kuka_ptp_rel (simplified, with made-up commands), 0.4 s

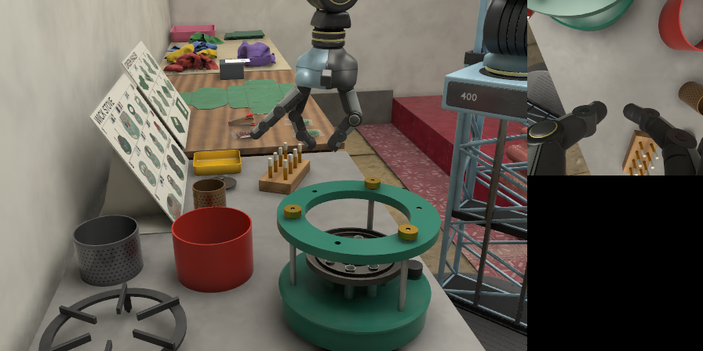R joints 4 20 -19 126 11 33 26, 543 -185 214, 4 -2 -100, 55 -84 4, 20, tips 0 -23 176, 30 125 157, 0 21 178, -30 123 159. Torso joints 507. Base. Camera 1301 381 540, -66 -64 -39, -68 73 -3

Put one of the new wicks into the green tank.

PTP_REL {A1 13.83, A2 0.11, A3 3.60, A4 1.99, A5 0.33, A6 -3.34, A7 -24.13}
GRIP(20.8)
